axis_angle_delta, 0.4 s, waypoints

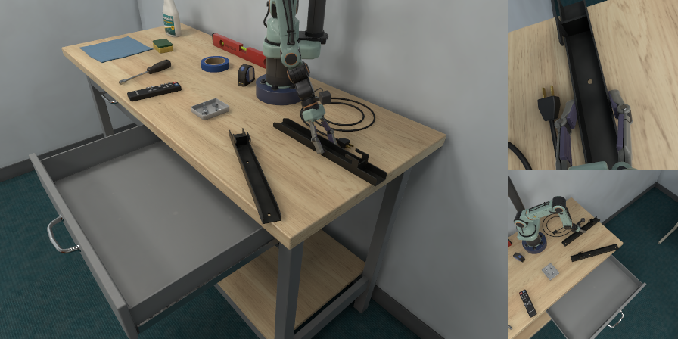R 339 134 902, 42 41 -81, 71 -71 0, 41. Camera 1168 29 1435, -79 -8 -60, -10 100 -1

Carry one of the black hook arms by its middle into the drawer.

position: 0.0 0.0 4.8; gripper: 0.1
